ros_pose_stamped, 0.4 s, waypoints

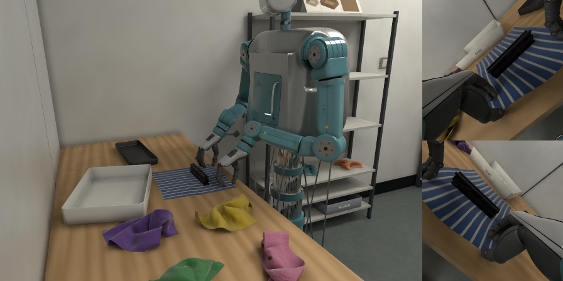R 299 -177 15, 0 0 -100, 100 1 0, 28, tips 15 25 124, 21 68 125, 5 68 125. L 302 35 15, 0 0 -100, -100 0 0, 28, tips 15 -25 124, 21 -68 125, 4 -68 125. Base. Camera 800 1097 532, -36 -89 -29, -92 38 -2
right_pose: {position: {x: 0.2988, y: -0.1774, z: 0.0149}, orientation: {x: -0.705, y: -0.709, z: 0.000, w: 0.001}}
right_gripper: {position: 0.0279}
right_thumb: {thumb_x: 0.0152, thumb_y: 0.0254, thumb_z: 0.1244}
right_index: {index_x: 0.0212, index_y: 0.0682, index_z: 0.1254}
right_middle: {middle_x: 0.0045, middle_y: 0.0682, middle_z: 0.1253}
left_pose: {position: {x: 0.3022, y: 0.0352, z: 0.0147}, orientation: {x: -0.706, y: 0.708, z: 0.000, w: 0.000}}
left_gripper: {position: 0.0284}
left_thumb: {thumb_x: 0.0149, thumb_y: -0.0249, thumb_z: 0.1244}
left_index: {index_x: 0.0210, index_y: -0.0682, index_z: 0.1250}
left_middle: {middle_x: 0.0040, middle_y: -0.0684, middle_z: 0.1248}
base: {forward: 0.0000, left: 0.0000, turn_left: 0.000}

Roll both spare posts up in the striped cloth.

right_pose: {position: {x: 0.2989, y: -0.1774, z: 0.0128}, orientation: {x: -0.705, y: -0.709, z: 0.001, w: 0.002}}
right_gripper: {position: 0.0125}
right_thumb: {thumb_x: 0.0162, thumb_y: 0.0385, thumb_z: 0.1214}
right_index: {index_x: 0.0212, index_y: 0.0599, index_z: 0.1234}
right_middle: {middle_x: 0.0038, middle_y: 0.0640, middle_z: 0.1242}
left_pose: {position: {x: 0.3022, y: 0.0352, z: 0.0127}, orientation: {x: -0.706, y: 0.708, z: 0.000, w: 0.001}}
left_gripper: {position: 0.0141}
left_thumb: {thumb_x: 0.0158, thumb_y: -0.0382, thumb_z: 0.1213}
left_index: {index_x: 0.0210, index_y: -0.0612, index_z: 0.1230}
left_middle: {middle_x: 0.0040, middle_y: -0.0654, middle_z: 0.1238}
base: {forward: -0.0001, left: 0.0001, turn_left: 0.000}
